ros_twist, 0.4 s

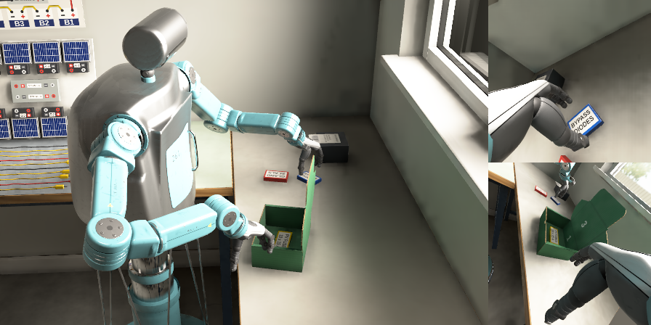R 385 -222 934, 0 0 -100, 57 82 0, 96, tips 15 -12 123, 21 105 124, 4 106 126. L 462 419 856, 0 0 -100, -57 -82 0, 71, tips 15 -3 125, 21 -90 126, 4 -90 125. Base. Camera 659 -1433 1898, -20 85 -48, 98 22 -2

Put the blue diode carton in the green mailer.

right_twist: {linear: {x: 0.000, y: 0.000, z: 0.000}, angular: {x: 0.00, y: 0.00, z: 0.00}}
right_gripper: {position: 0.096}
right_thumb: {thumb_x: 0.000, thumb_y: 0.000, thumb_z: 0.000}
right_index: {index_x: 0.000, index_y: 0.000, index_z: 0.000}
right_middle: {middle_x: 0.000, middle_y: 0.000, middle_z: 0.000}
left_twist: {linear: {x: 0.001, y: -0.003, z: -0.078}, angular: {x: 0.00, y: 0.00, z: 0.00}}
left_gripper: {position: 0.063}
left_thumb: {thumb_x: 0.000, thumb_y: -0.010, thumb_z: 0.000}
left_index: {index_x: 0.000, index_y: 0.008, index_z: 0.000}
left_middle: {middle_x: 0.000, middle_y: 0.004, middle_z: 0.000}
cmd_vel: {linear: {x: 0.000, y: 0.000}, angular: {z: 0.000}}
